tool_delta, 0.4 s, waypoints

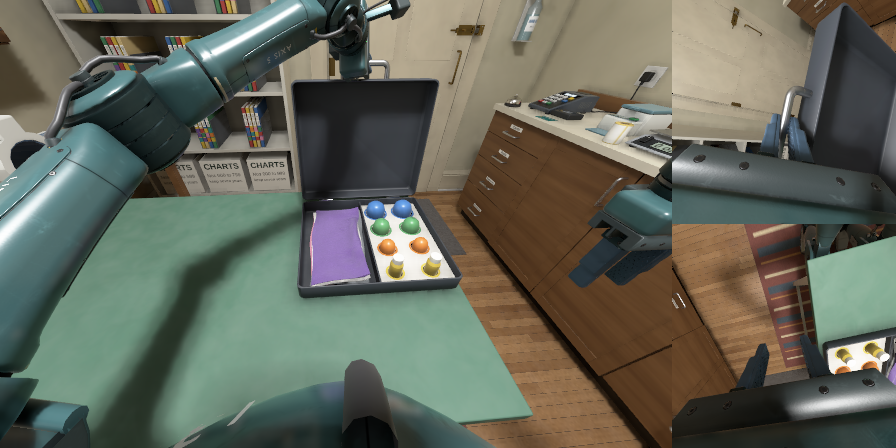R 354 247 187, -1 100 -1, -100 -1 -7, 44. L 67 53 612, 35 41 85, 3 90 -44, 12. Base. Head 6 40. Camera 416, 0 65 76, 100 0 0

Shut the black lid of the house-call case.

R500500500 L518518459496501497497 B500500500
